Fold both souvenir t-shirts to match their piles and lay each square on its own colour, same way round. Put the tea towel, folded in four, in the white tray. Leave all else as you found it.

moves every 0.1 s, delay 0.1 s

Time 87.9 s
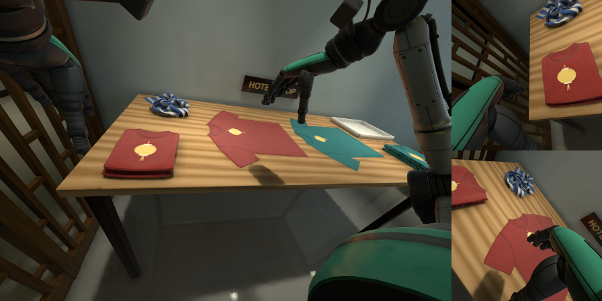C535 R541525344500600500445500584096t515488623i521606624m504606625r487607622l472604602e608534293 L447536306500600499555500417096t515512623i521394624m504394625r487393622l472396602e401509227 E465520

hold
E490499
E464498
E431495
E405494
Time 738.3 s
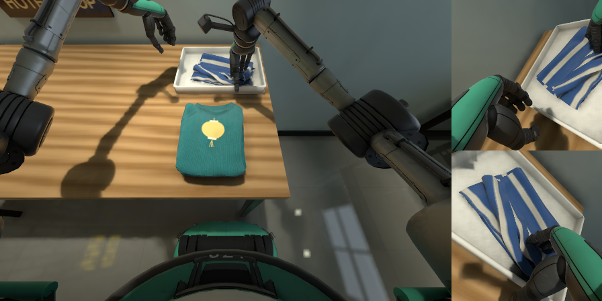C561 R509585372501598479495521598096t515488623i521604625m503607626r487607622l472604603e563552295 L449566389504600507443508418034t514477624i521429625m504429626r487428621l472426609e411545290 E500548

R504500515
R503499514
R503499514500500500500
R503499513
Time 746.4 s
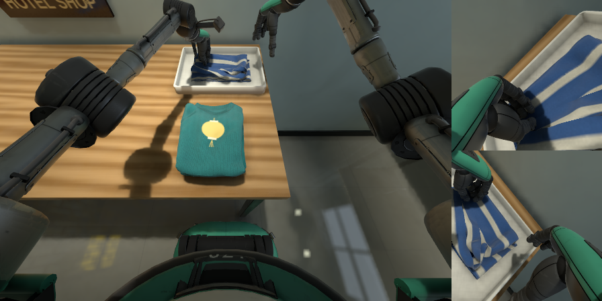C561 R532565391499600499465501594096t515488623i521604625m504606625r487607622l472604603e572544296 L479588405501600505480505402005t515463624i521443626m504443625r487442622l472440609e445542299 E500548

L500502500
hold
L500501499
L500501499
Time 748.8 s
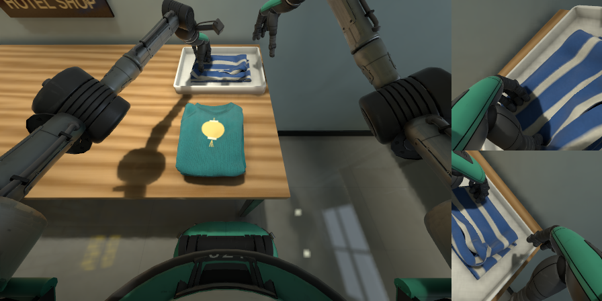C561 R532565391499600499465501594096t515488623i521604625m504606625r487607622l472604603e572544296 L478590400500600501479501402058t515490624i521418625m504417625r487423622l472421609e440546298 E500548

L498503496t501482499i500510500m500505500
Lt501482498i500510499m500505499r500503500l500503500
L499503499t501490499i500506500r499504500l500504501
L500503500499500500500t500497500i500503500m500505500r499506500l500506501
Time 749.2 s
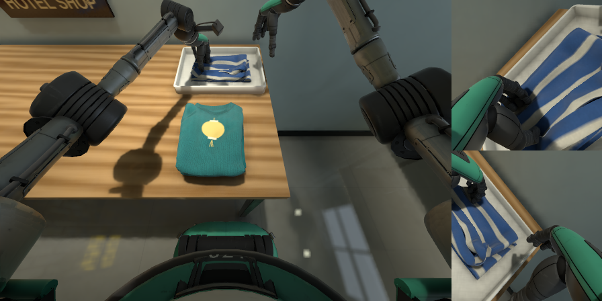C561 R532565391499600499465501594096t515488623i521604625m504606625r487607622l472604603e572544296 L478590399500600501479501402035t516474623i521428625m504422624r488424622l472422609e439547298 E500548

Lt500501501r500506500l500506500
Lt500502501
L499503499m500502500r500503500l500503500
Lr500502500l500502500
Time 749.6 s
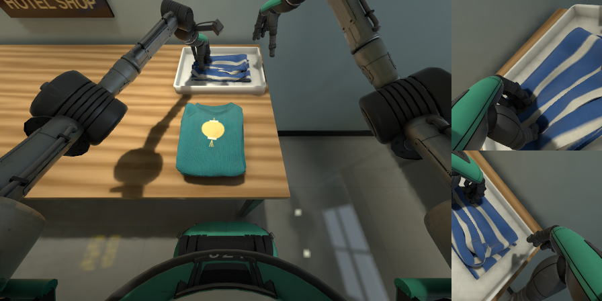C561 R532565391499600499465501594096t515488623i521604625m504606625r487607622l472604603e572544296 L478590399500600500479500402032t515474623i521429625m504425625r487430622l472429609e439547298 E500548

Lr500502500
Lt500503500l500501500
Lt500503501
L499503498t500507501i500496501m500497501r500495500l500495501
L499503497m500498501r500493500l500493500
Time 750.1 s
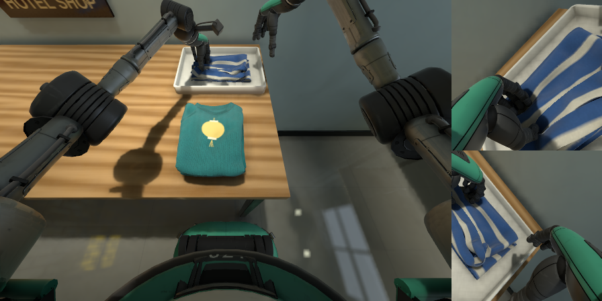C561 R532565391499600499465501594096t515488623i521604625m504606625r487607622l472604603e572544296 L478590399501600500479501402034t515475624i521428625m504425625r487432622l472429610e439547297 E500548

L499503497t500513500i500490500m500493500r500488500l500487500
L499503497t500507501i500496500m500499500r500494500l500495499
L499503497t500512501i500492500m500494500r500492500l500493499
L498503497t500508501i500497500m500498501r500497500l500498500
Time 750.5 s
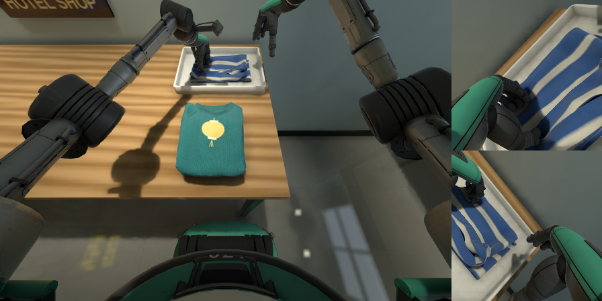C561 R532565391499600499465501594096t515488623i521604625m504606625r487607622l472604603e572544296 L477590398500600500479500402046t515482624i521421626m504421625r487421622l472419609e437548297 E500548

L498503497t500515500i500490499m500491500r500493500l500492500
L498504497t500510500i500496499m500496500r500499500l500499500
L499504497t500515499i500494500m501491500r500494500l500495499
L499503496t500511499i500499500m501494500r500497500l500498500
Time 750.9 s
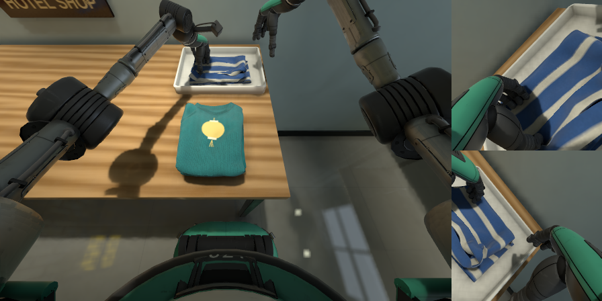C561 R532565391499600499465501594096t515488623i521604625m504606625r487607622l472604603e572544296 L477590397500600500479500402061t515491624i521414625m504415625r487416622l472414609e436549297 E500548

L499503496t500517498i500494500m500488499r500491500l501496500
L499503497t500512499i500497500m500491500r500495500l501500500
L499503497t500516498i500493500m500487499r500491500l500493497
L499502497t500509499r500495500
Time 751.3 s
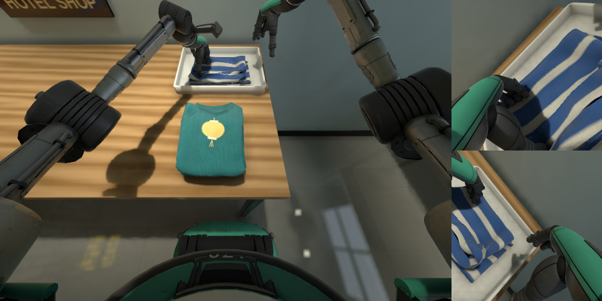C561 R532565391499600499465501594096t515488623i521604625m504606625r487607622l472604603e572544296 L477590396500600500479500402084t515506623i521408625m504406625r487408622l473410609e434550296 E500548

L499502498t500511498i500490500m500485499r500491500l499490496
L499502498t500498501m500490500r500496500l500495498
L499501497t500498501i500492499m499488499r500492500l500494497
L499501497t500496502i500493498m499492500
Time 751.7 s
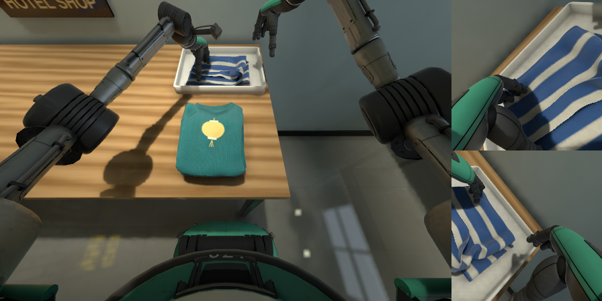C561 R532565391499600499465501594096t515488623i521604625m504606625r487607622l472604603e572544296 L477590395500600501479501402096t515512623i521397625m504392624r487399622l472400605e433551295 E500548

L499501497t500501500i500492497m499492500r500494500l500496498
Li500497499m500496500
Li500501501m500498500
Lt501502499m500501500
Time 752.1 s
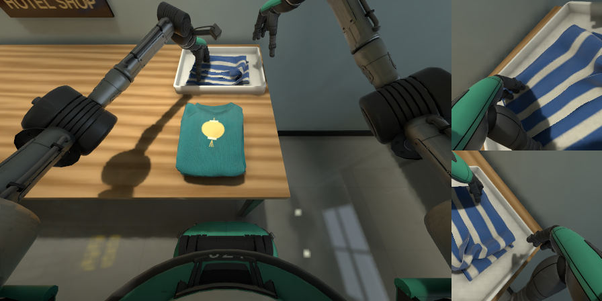C561 R532565391499600499465501594096t515488623i521604625m504606625r487607622l472604603e572544296 L476590394500600500479500402096t515512623i521391623m504387624r487393622l472396602e432551295 E500548

Li500503501
Lm500503500
L500502499m500503501
Lm500504501
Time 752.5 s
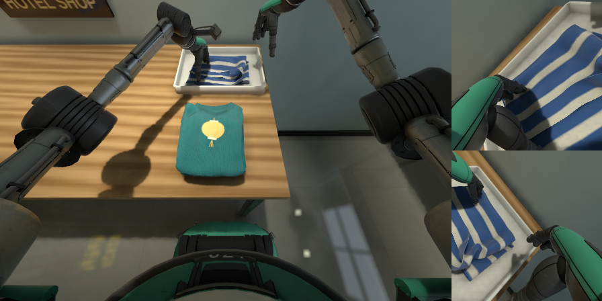C561 R532565391499600499465501594096t515488623i521604625m504606625r487607622l472604603e572544296 L476590394500600501479501402096t515513622i521396625m504389624r487393622l472396602e432552295 E500548

Lt501499500i500497499m500505501
Lm500506501
Lt500499500m500506501
Lt500498500i500498499
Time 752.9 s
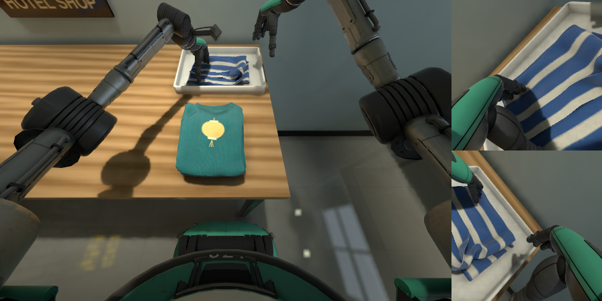C561 R532565391499600499465501594096t515488623i521604625m504606625r487607622l472604603e572544296 L476590394501600501479501402096t516513622i521394624m504391624r487393622l472396602e432552295 E500548

Lt500497501i501500500m500506502
Lt500497501i501500500
Lt500496502i500499500m500506502
Lt500496501
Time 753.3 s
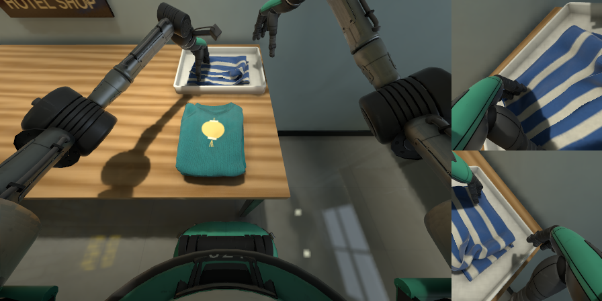C561 R532565391499600499465501594096t515488623i521604625m504606625r487607622l472604603e572544296 L477590394501600501479501402096t515510623i521395625m504392625r487393622l472396602e432552295 E500548

hold
Lt500498500m501505501
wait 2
Lm500505500
L500500500500500500500
L500496500t501500500
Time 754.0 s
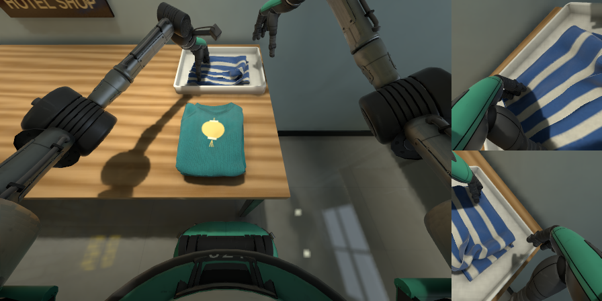C561 R532565391499600499465501594096t515488623i521604625m504606625r487607622l472604603e572544296 L477590394501600501479501402096t515508623i521394624m504395625r487393622l472396602e432552295 E500548

L500492500499500500500t500496502i500505501m500505500r500501500l500501501
L500486500t500489502i500511501m500506500r500507500l500505503
L500484499t499486501i500515501m500510500r500511500l500508504
L501487499t499491499i500512500m500512500r500510499l500508504
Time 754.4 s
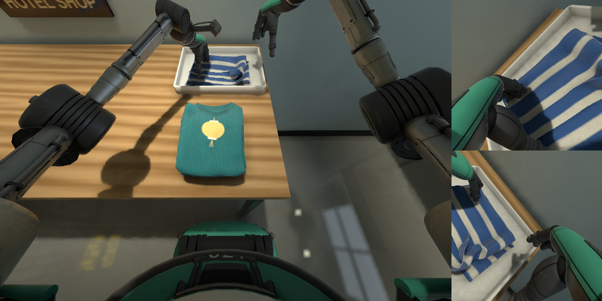C561 R532565391499600499465501594096t515488623i521604625m504606625r487607622l472604603e572544296 L476586394501600501479501402083t516501626i521403626m504402625r487398622l472399604e432550295 E500548

L502493500t499495499i500511500m500512500r500510499l501508504
L504497501t500493499i500511500m500512500r500511500l501508503
L503499501501499500500t500487500i500512500m500512500r500513500l500510502
L503500501t500488500i500512500m500512500r500513500l500512501
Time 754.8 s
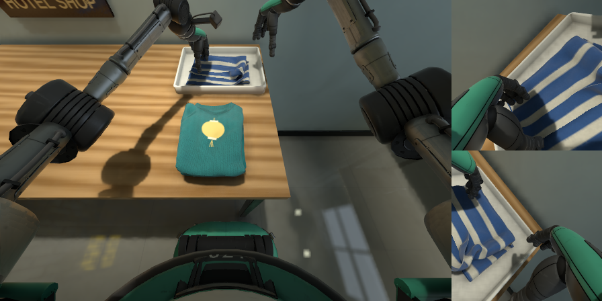C561 R532565391499600499465501594096t515488623i521604625m504606625r487607622l472604603e572544296 L477584394501600501479501402058t515491624i521418626m504417625r487412622l473410609e432549296 E500548

L503501500t500490500i500512500m500512500r500512500l500512500
L503500500t500491500i500513500m500512500r500512500l500510500
L503499501t500491500i500513500m500512500r500512500l500511500
L503499501501500500500t500490500m500512500r500512500l500511500
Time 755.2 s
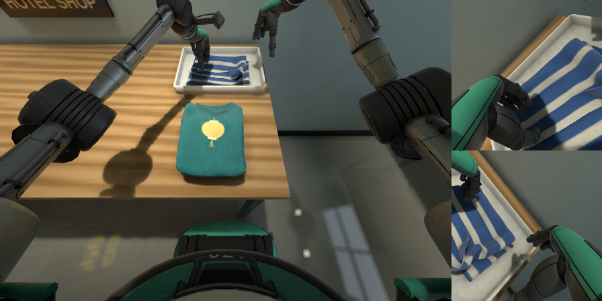C561 R532565391499600499465501594096t515488623i521604625m504606625r487607622l472604603e572544296 L479584394501600501480501402029t515477625i521434626m504433626r487428622l472425609e433549296 E500548

L504499500t500489500i500506500m500506500r500512500l500511500
L503500500t500496499i500503499m500501499r500506500l500509500
L503500501501500500500t501487496i500509497m500505498r500504500
L503499501t500497500i500501500m500502500
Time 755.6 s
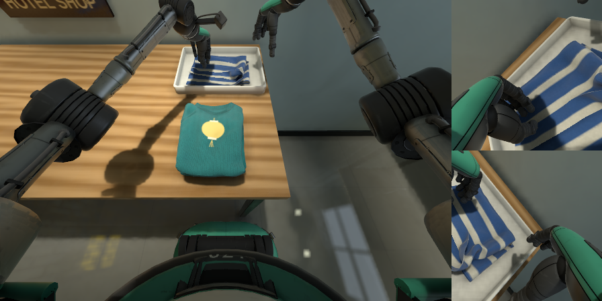C561 R532565391499600499465501594096t515488623i521604625m504606625r487607622l472604603e572544296 L480584395500600502480502402011t515467624i521443625m504440625r487441622l472438610e434549296 E500548

L503499500t501494498i500503499m500501499
L503499500t502486495i499507498m500503499
L503500500501500500500t500503501i500498501m500499501
Lt500496499i500502499m500501500
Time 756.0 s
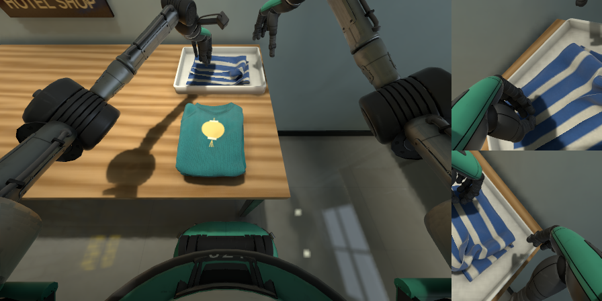C561 R532565391499600499465501594096t515488623i521604625m504606625r487607622l472604603e572544296 L481584395500600503480503402000t516457621i521447624m504444624r487442622l472440609e435549296 E500548

L500500500t499506503i500496501m500498501
Li500497501
hold
hold
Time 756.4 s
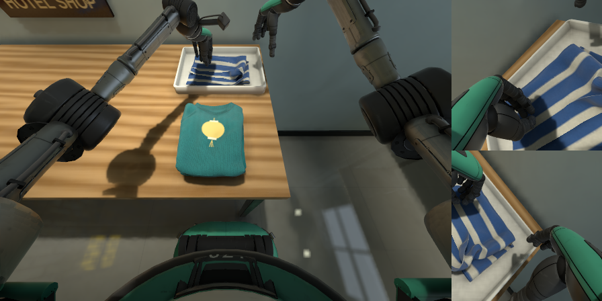C561 R532565391499600499465501594096t515488623i521604625m504606625r487607622l472604603e572544296 L482584395500600504480504402005t515463624i521443625m504443625r487442622l472440609e435549296 E500548

hold
L503504505
L505509509500501499500
L504511508
